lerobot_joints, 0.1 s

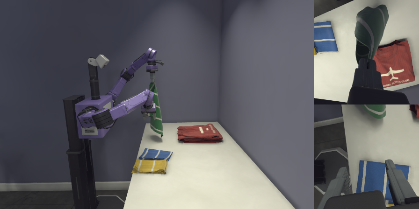R joints 110 57 88 113 -30 -84 -11, 444 -95 1071, -1 57 -82, 100 1 0, 59. L joints 149 26 67 67 17 -151 -108, 462 171 1299, 3 0 -100, 52 86 2, 2. Torso joints 702. Base. Camera 559 -1463 1456, -4 98 -21, 100 4 -3
{"right_j1.pos": 109.8, "right_j2.pos": 57.1, "right_j3.pos": 88.3, "right_j4.pos": 112.8, "right_j5.pos": -30.4, "right_j6.pos": -83.5, "right_j7.pos": -11.4, "right_grip.pos": 62, "left_j1.pos": 148.9, "left_j2.pos": 26.0, "left_j3.pos": 66.9, "left_j4.pos": 67.3, "left_j5.pos": 17.5, "left_j6.pos": -150.7, "left_j7.pos": -108.2, "left_grip.pos": 2, "t1.pos": 702.1, "forward.pos": 0.0, "left.pos": 0.0, "turn_left.pos": 0.0}

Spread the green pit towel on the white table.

{"right_j1.pos": 109.9, "right_j2.pos": 57.1, "right_j3.pos": 88.3, "right_j4.pos": 112.8, "right_j5.pos": -30.3, "right_j6.pos": -83.5, "right_j7.pos": -11.4, "right_grip.pos": 62, "left_j1.pos": 143.5, "left_j2.pos": 23.9, "left_j3.pos": 74.1, "left_j4.pos": 65.6, "left_j5.pos": 9.4, "left_j6.pos": -147.4, "left_j7.pos": -119.7, "left_grip.pos": 2, "t1.pos": 701.5, "forward.pos": 0.0, "left.pos": 0.0, "turn_left.pos": 0.0}
